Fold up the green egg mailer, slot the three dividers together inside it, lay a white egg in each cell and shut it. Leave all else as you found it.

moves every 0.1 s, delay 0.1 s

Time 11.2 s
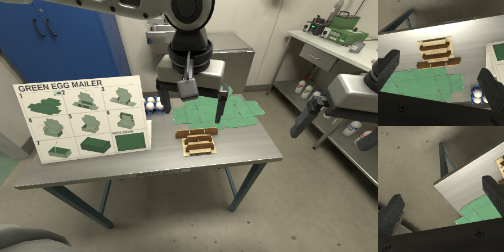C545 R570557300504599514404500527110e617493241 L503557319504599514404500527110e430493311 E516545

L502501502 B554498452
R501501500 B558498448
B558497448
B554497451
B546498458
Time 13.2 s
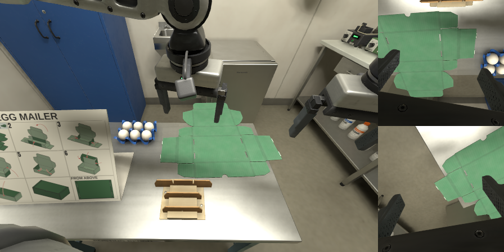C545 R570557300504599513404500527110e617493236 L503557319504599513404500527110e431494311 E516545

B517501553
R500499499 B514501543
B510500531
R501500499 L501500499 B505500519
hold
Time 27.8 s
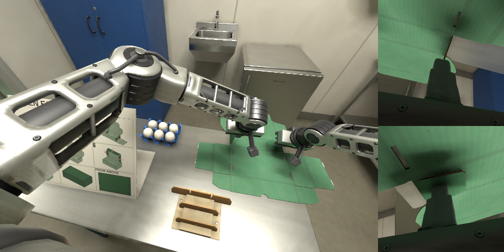C545 R594626351497588548402487518000e611538266 L548608347512588546402504518000e476531317 E516545

R501464493498500494500 L487504478498500501500
R499474484497500495500 L485506479497500501500
R494492469495500497500 L484506481497500501500
R489508456493500499500 L483507481496500501500
R488516450492500500500 L481509482495500502500
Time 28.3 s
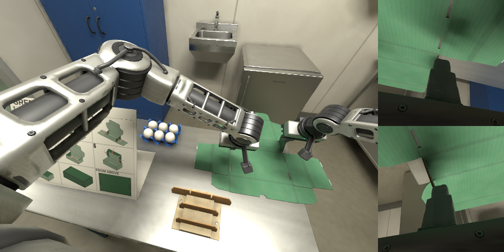C545 R593613341505590543402497518000e617528259 L540612334510590542402503518000e469530319 E516545

R487517450492500501500 L480510484495500502500e489499504
R487517449493499501500 L480510484496500502500
R488516450493499500500 L481509484496500501500
R488517454493500500500 L481509484495500501500
R490520462494500500500e506515486 L480510484495500502500
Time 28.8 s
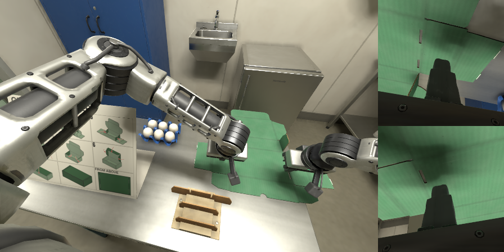C545 R586620313505595530402499517000e623530249 L529616325508594534402502518000e462529321 E516545

R495519478496500500500 L480509484495500502500
R499517493 L481509484495500502500
R499514500 L484508487
R499510500 L489505491498500501500
R500509500 L495503496498500501500
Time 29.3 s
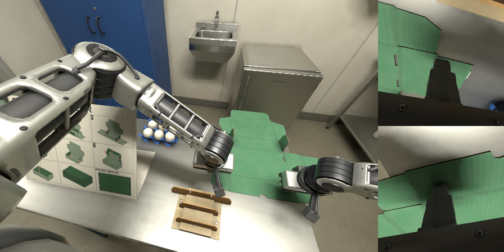C545 R584629305505596526402500518000e623536248 L519621317505596527402501517000e457532322 E516545

L499502499
hold
hold
L500509502
R500509501 L500517503
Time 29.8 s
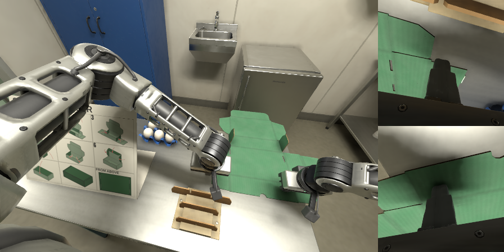C545 R584629305505596526402500518000e623536248 L518621316505597526402500517000e456532322 E516545

R500509502 L500520502500499500500e504510499
L502517501
L507510500
L511503500
L510501500
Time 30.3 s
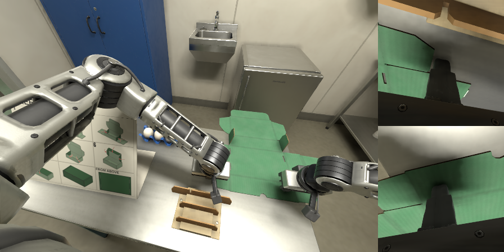C545 R584628306505597526402501518000e623535249 L520629317504597526401500516000e460537321 E516545

L505500500
L505497500
L505494500
L505491500
L506490500
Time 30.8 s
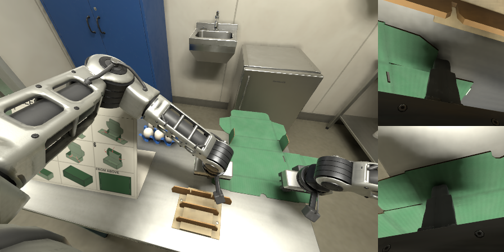C545 R584628305505597525402501518000e623535249 L520627317503597526401499516000e461536321 E516545

L507490500
L508489500
L510488499
L509490499
L500500501e499497500
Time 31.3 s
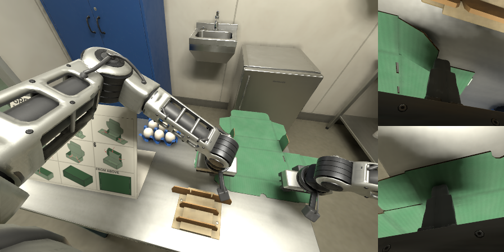C545 R584628306505597525402501518000e623535249 L523621316503596526401499516000e461533321 E516545

L491512503
L490520503
L494521502
R500509502 L502513500
L508503500
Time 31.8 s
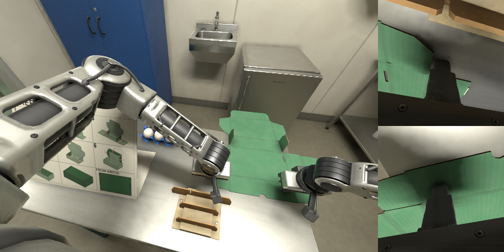C545 R584629305505597525402501518000e623536249 L520629317505597526401500516000e459538321 E516545

L508495500
L506491500
L507488500
L509486499
L513485499e507489500
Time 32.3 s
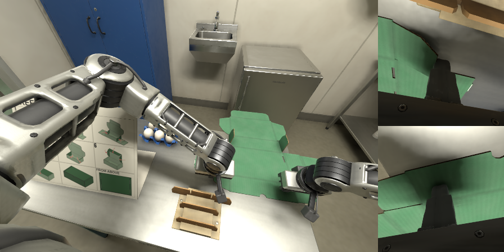C545 R584629305505597525402501518000e623536249 L522624316504597526401500516000e461535321 E516545

L516485498e511489499
L521486497
L524491497
L527498497499500497500
L528502497499500494500
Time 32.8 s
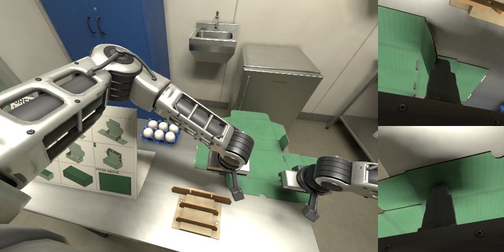C545 R584628306505597525402501518000e623536249 L531618315505597526401501516000e466532320 E516545

L526508497499500493500
L524513497499500493500
L519517497499500494500e508512496
R500508502 L514519498499501495500e507512496
R501502502 L508517500
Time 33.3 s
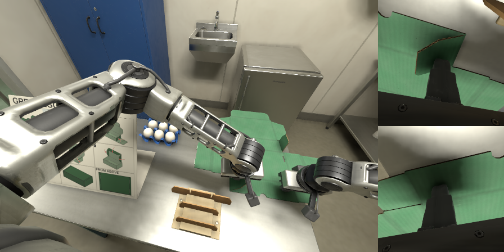C545 R584628306505597525402501518000e623536249 L544624312517596524402514517000e473539318 E516545

R504495502 L503512501
R517490500 L501509501
R530488496501499500500 L500508500
R541493494 L500508500
R547500494
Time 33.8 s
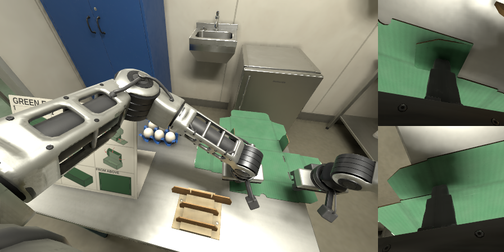C545 R596624304505596526401500517000e627533239 L545628313518595524403514517000e474542317 E516545

R547504494
R541507494
R525514496
R508519499
R498514501
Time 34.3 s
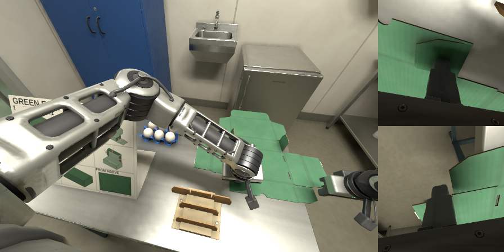C545 R613629301504596526401500516000e629533231 L545627313518595524402514517000e474541317 E516545

R495505502
hold
hold
hold
R497501501
R494500501
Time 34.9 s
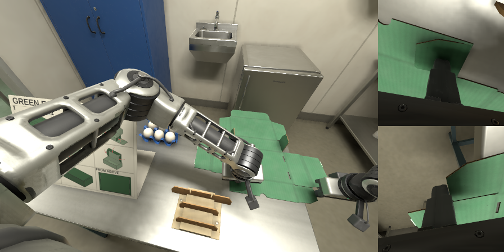C545 R611631302505596526401500517000e628534234 L545627313518595524402514517000e474541317 E516545

R495496501
R495492501
R494489501
R492487502
R490485502
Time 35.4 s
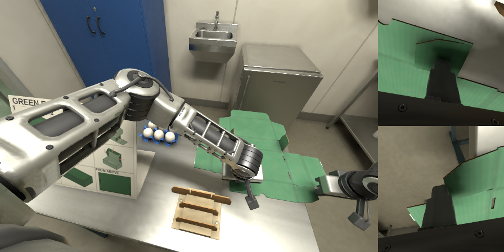C545 R610628302506596526401501517000e628533233 L545627313518595524402514517000e474541317 E516545

R487484503
R481485504
R476487504
R470494505500499504500
R468502506500500506500
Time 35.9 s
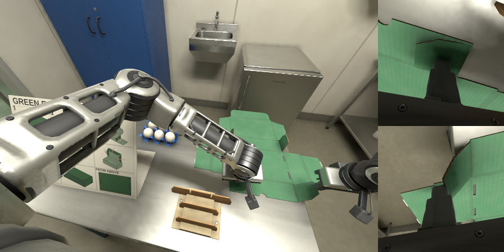C545 R602618303505596526401500517000e628531234 L545627313518595524402514517000e474542317 E516545

R471507506501500507500
R473513505501500508500
R478518504501500507500e496506513
R485520503501500506500
R493517502 L500505500
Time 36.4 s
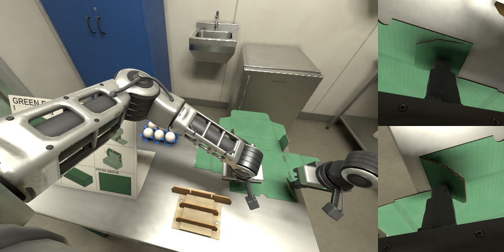C545 R587624305493596528402488517000e627535240 L545627312518595524403514517000e474541317 E516545

R497512501 L500502500
R499510501 L500497500500499501500
R499510501 L500491500
L500488500500500501500
R500510500 L500488502
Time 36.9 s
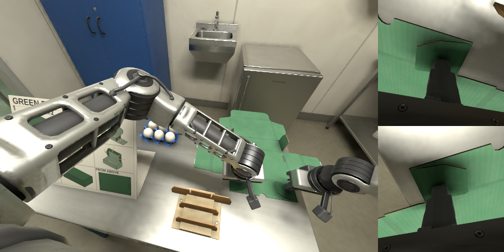C545 R586628306491596528402486517000e626536242 L545625312517596524402513516000e474540317 E516545

L500487502500500502500
L500486501e502487501
L500485501500500502500
L499485501500500503500
L499486500501500503500
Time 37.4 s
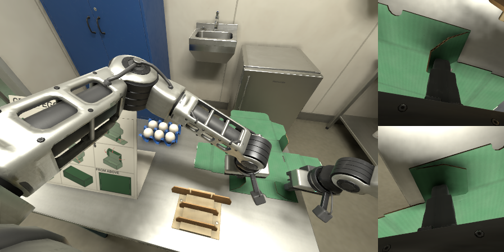C545 R586628306491596528402486517000e626536241 L545618313514596524402510516000e474535318 E516545

R499509501 L499487500502500503532
R500503501 L498488500502500503500
R500494501500500499500 L497490499503500502500
R501479500500500496500 L497492498505500501500
R502465501499500495532 L496493497505500501500
